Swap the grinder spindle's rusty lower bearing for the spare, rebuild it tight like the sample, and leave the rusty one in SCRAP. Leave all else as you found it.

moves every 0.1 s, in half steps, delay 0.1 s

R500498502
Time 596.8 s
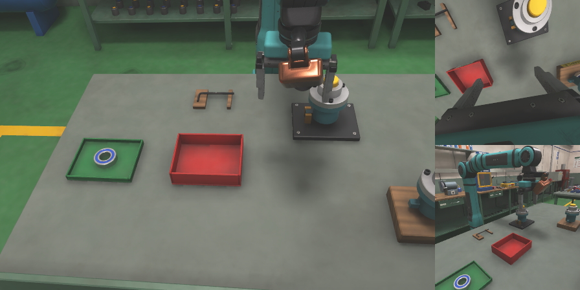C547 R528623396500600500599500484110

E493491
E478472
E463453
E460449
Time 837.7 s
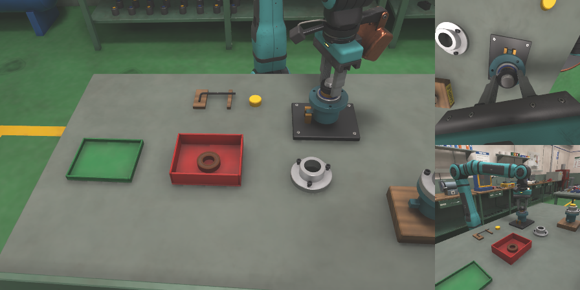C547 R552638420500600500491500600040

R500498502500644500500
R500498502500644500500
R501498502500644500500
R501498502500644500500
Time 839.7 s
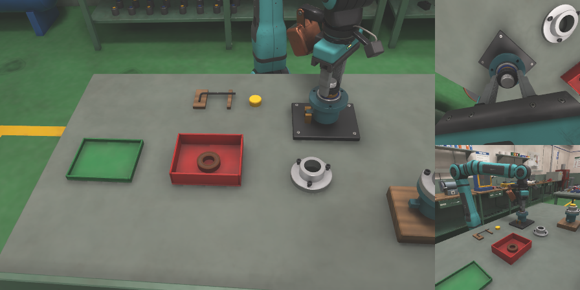C547 R552639420500600500425500434040

hold
R499498502
R499498502500496500500
R499498502500454500500
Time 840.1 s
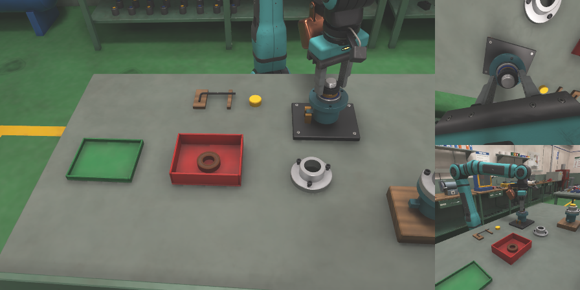C547 R552639420500600500408500461049

R499498502500410500500
R499498502500378500500
R500498503500364500500
R500498503500360500500
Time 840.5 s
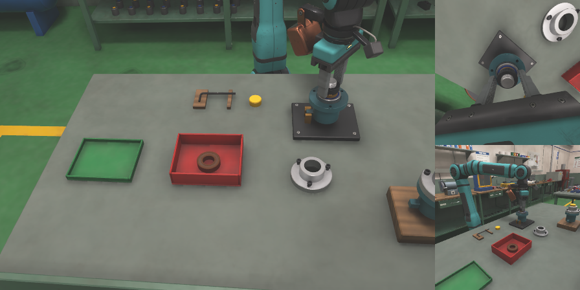C547 R552639420500600500438500422049

R499498503500360500500
R499498503499360498500
R500498502500360498500
R500498502500360500500
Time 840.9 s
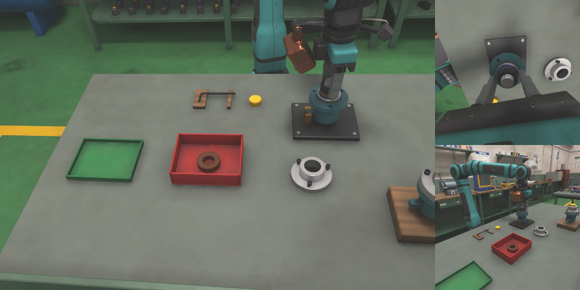C547 R552639420500600500515500401049

R500498502498360500500
R501498503498360499500
R500498503498358499500
R500498503500358500500
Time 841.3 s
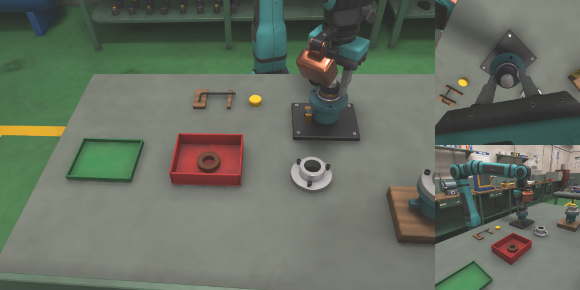C547 R552639420500600500588500452049

R499498503500360500500
R499498502500360500500
R500498502500360500500
R500498502500360500500
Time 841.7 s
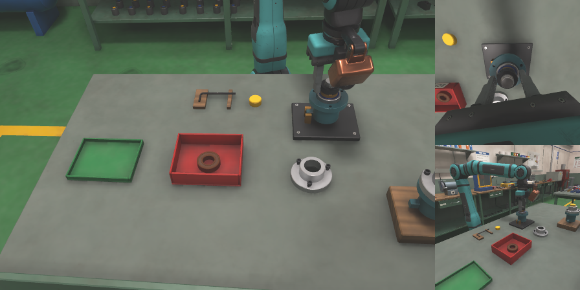C547 R552639420500600500597500522049

R499498502500360500500
R499498502498360499500
R499498501499360499500
R498498501500360500500
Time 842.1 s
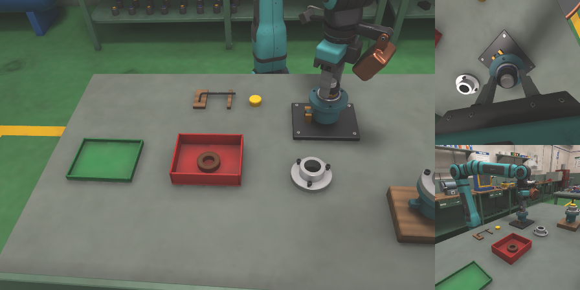C547 R552639420500600500550500587049

R500498500500358500500
R500498500500358500500
R500498502500366500481
R500498502500406500500
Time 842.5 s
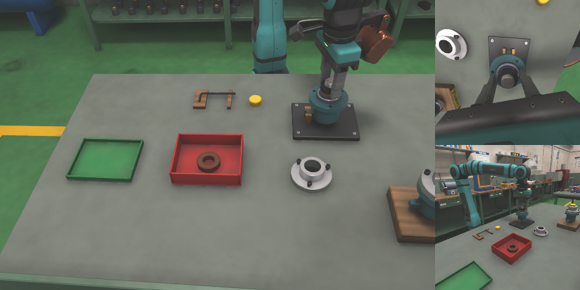C547 R552639420500600500470500595049

R501498503502450501500
hold
hold
hold
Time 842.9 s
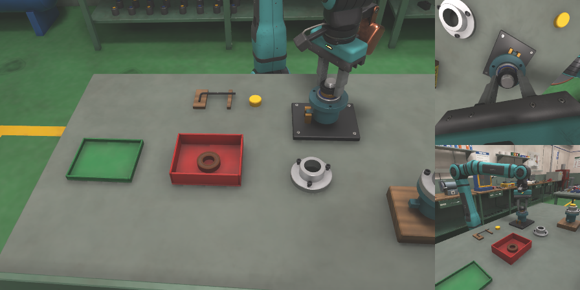C547 R552639420500600500442500581040

hold
R500498503500544500500
R500498503500588500500
R501498503500622500500
R501498503500630500500
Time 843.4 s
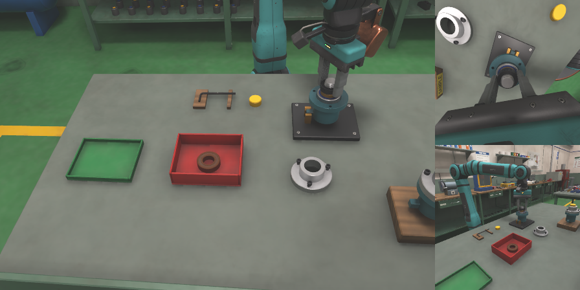C547 R552639420500600500468500595040

R500498502500632500500
R500498502500634500500
R500498502500634500500
R501498502500634500500
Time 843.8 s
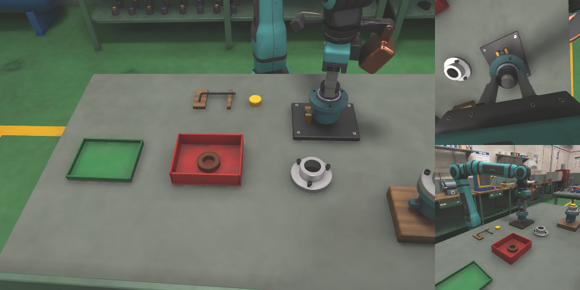C547 R552639420500600500535500594040

R501498502500634500500
R501498501500634500500
R502498501500634500500
R501498503500630500500
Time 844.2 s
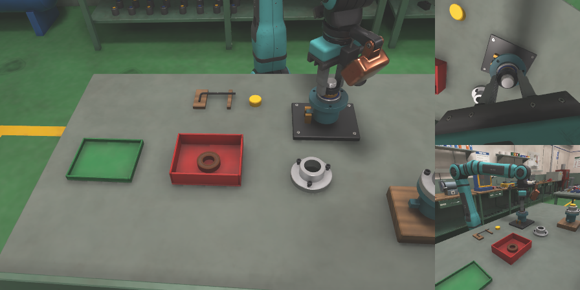C547 R552639420500600500591500542040

R500498502500606500500
R500498502500580500500
R500498502500560500500
R500498502500552500500
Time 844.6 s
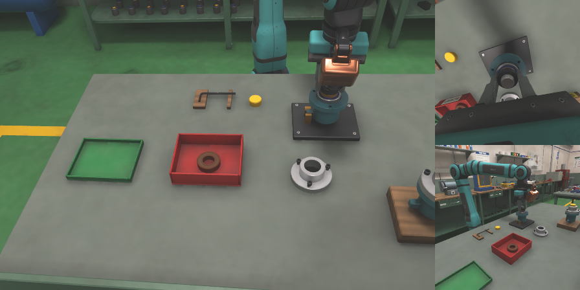C547 R552639420500600500598500478040

R501498502500550500500
R501498502500548500500
R501498502500548500500
R501498502500548500500
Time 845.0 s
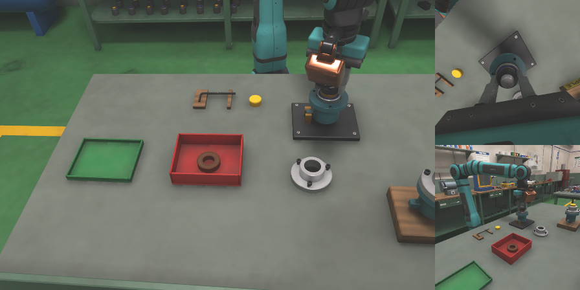C547 R552639420500600500587500450040

R501498502500548500500
R501496502500548500500
R501496501500548500500
R501496501500550500500
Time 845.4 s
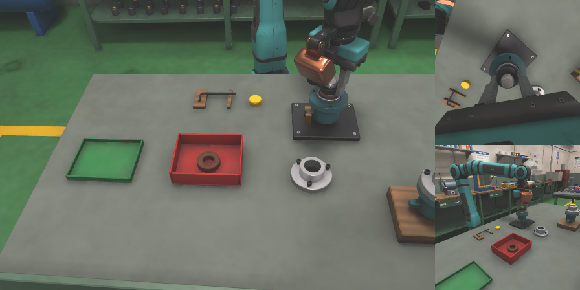C547 R552639420500600500567500425040

R502496501500550500500
R502496501498550499500
R499496502500548500500
R499496502500546500500
